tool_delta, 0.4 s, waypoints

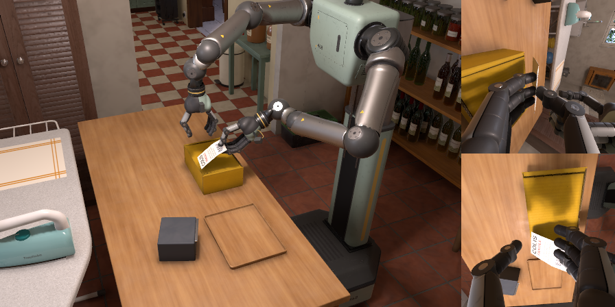R -109 786 1362, 3 100 0, 92 -2 38, 53, tips 0 -36 145, 23 34 147, 0 34 147, -23 33 146. L -25 819 1323, -85 49 -22, -47 -87 -14, 0, tips 0 4 142, 23 -11 147, 0 -9 144, -23 -11 147. Base. Camera 998, 0 54 84, 100 0 0

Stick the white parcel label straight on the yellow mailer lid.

R501499501500500500499t500500500i500500500m500500500r500500500 L428486480505510495500t500492495i500500500m500506498r500500500 B500500500
